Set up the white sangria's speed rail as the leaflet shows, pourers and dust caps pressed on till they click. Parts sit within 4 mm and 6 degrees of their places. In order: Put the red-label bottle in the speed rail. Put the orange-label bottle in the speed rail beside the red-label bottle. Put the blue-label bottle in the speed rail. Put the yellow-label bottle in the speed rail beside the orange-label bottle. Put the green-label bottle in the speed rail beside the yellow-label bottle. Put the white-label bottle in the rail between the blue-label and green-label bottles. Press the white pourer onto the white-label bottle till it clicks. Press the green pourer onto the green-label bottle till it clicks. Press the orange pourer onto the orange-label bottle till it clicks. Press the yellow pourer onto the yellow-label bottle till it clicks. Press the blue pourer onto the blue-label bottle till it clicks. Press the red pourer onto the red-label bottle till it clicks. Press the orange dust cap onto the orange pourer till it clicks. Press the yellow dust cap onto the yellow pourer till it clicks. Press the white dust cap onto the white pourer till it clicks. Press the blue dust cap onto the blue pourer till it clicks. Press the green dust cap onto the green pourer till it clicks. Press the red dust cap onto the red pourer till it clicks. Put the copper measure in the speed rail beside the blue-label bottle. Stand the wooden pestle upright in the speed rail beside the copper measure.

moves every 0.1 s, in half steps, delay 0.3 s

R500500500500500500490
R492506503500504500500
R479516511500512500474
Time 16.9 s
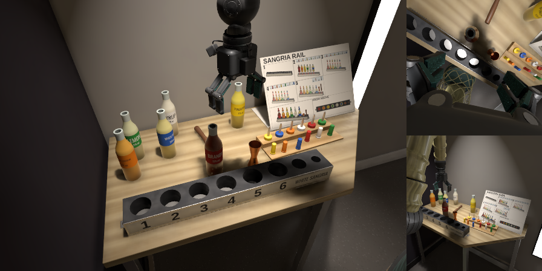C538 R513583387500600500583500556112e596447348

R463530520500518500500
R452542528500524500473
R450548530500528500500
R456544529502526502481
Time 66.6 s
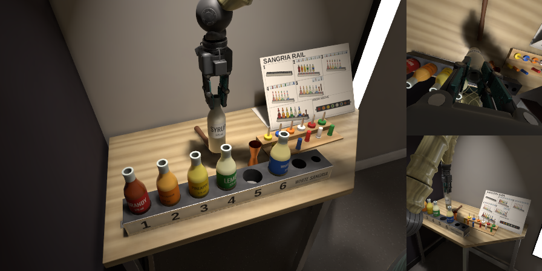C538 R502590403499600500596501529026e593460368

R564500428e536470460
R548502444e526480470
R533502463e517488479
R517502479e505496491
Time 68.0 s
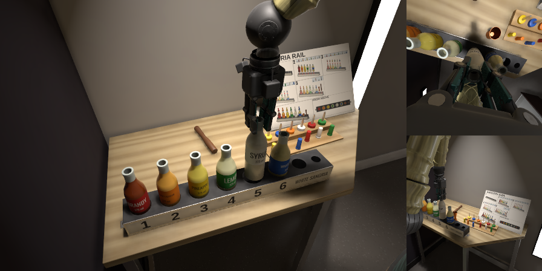C538 R526592376500600500596500529026e608447354

R500540498
R502548500
R500552500e459522520
R500542498e466520517
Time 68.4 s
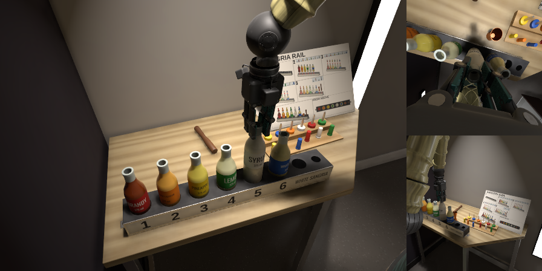C538 R526597376499600502596501529026e603448353

R500524500
R502506498
R502502500
hold
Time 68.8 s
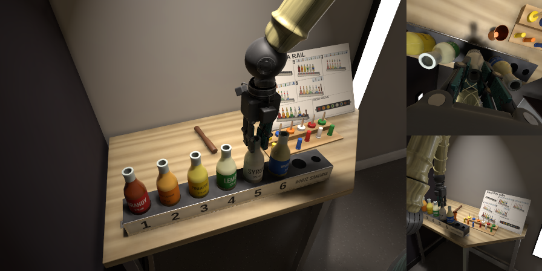C538 R526609376499600502596500529026e594452357

R500502500
R502506500500500500526
R502504500
R500502500
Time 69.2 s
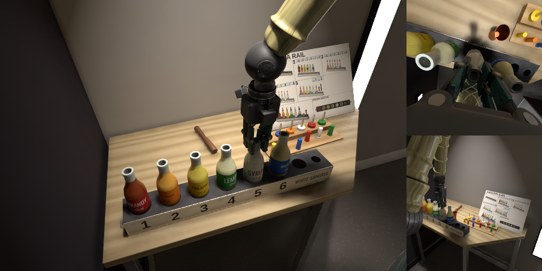C538 R526610376499600502596501529026e593452357

hold
R500496500
R500474500
R502450502
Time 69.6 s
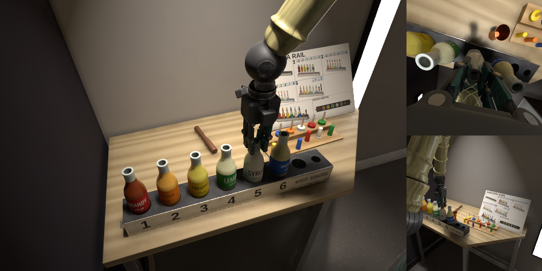C538 R526610376499600502596501529026e593452357

R516434514
R531430530500500500496e585486497
R546452552e587498515
R559482570498498498500e575510527
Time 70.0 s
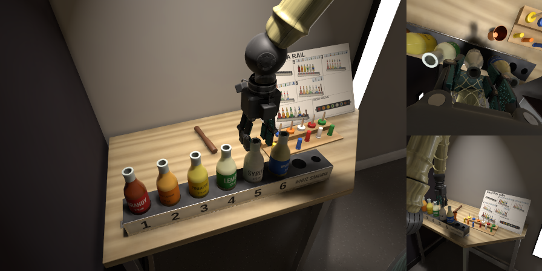C538 R526604376499600502596501529052e598450356

R562506576e560520535
R562522574500498498500e548524537
R561532572e538526539
R561540572502498500495e533528542
